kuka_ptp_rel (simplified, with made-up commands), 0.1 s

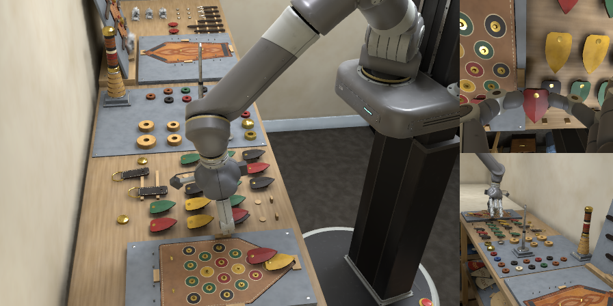R joints -41 49 -32 100 16 59 79, 555 148 58, -16 -4 -99, -21 -97 7, 34, tips 0 -30 158, 30 115 165, 0 27 161, -30 116 165. Torso joints 830. Base. Camera 864 953 861, -30 -75 -59, -93 36 2

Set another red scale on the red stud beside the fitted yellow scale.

PTP_REL {A1 -2.33, A2 0.67, A3 -0.16, A4 -1.36, A5 -0.41, A6 0.96, A7 2.61}
GRIP(30.1)
